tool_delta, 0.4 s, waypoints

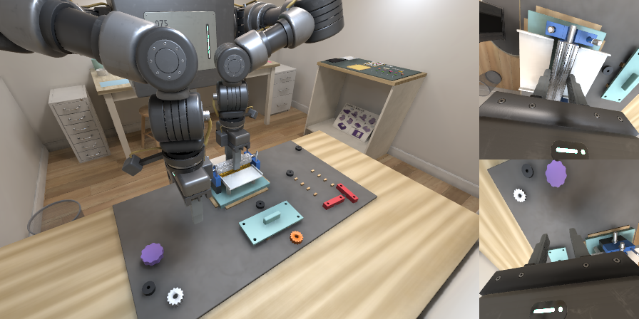R -93 356 306, -1 100 0, -50 0 87, 40. L -15 405 535, 1 100 0, 54 0 -84, 33. Base. Camera 497, 1 59 80, 100 -1 0

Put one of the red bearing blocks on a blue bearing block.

R500500500 L500500502500500500513 B500500500
